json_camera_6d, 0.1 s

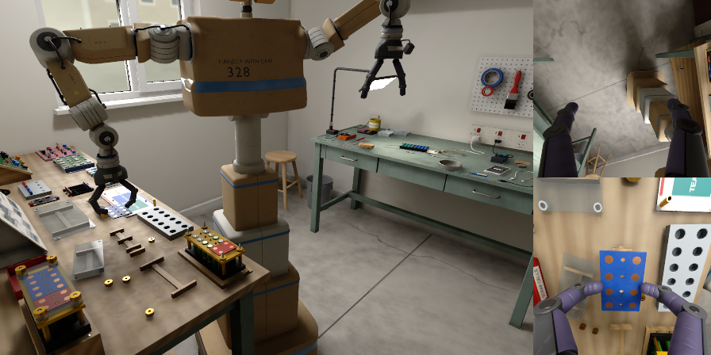R -462 101 1034, 0 93 36, 73 -25 64, 50, tips 0 -34 133, 0 33 135. L 354 -256 1006, 0 93 37, -91 15 -38, 126, tips 0 75 146, 0 -74 147. Base. Camera 1371, 0 -93 -36
{"right": {"position": [-0.462, 0.101, 1.034], "rotation": [-0.688, -0.262, 0.676, 0.725, -0.249, 0.642], "gripper": 0.050, "thumb": [0.000, -0.034, 0.133], "index": [0.000, 0.033, 0.135]}, "left": {"position": [0.354, -0.256, 1.006], "rotation": [0.409, 0.334, -0.849, -0.912, 0.151, -0.380], "gripper": 0.126, "thumb": [0.000, 0.075, 0.146], "index": [0.000, -0.074, 0.147]}, "base": [0.000, 0.000, 0.000]}

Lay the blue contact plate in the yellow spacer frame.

{"right": {"position": [-0.434, 0.074, 1.012], "rotation": [-0.689, -0.265, 0.675, 0.725, -0.251, 0.641], "gripper": 0.035, "thumb": [0.000, -0.027, 0.131], "index": [0.000, 0.023, 0.132]}, "left": {"position": [0.354, -0.257, 1.006], "rotation": [0.409, 0.335, -0.849, -0.912, 0.149, -0.381], "gripper": 0.126, "thumb": [0.000, 0.075, 0.146], "index": [0.000, -0.074, 0.147]}, "base": [0.000, 0.000, 0.000]}
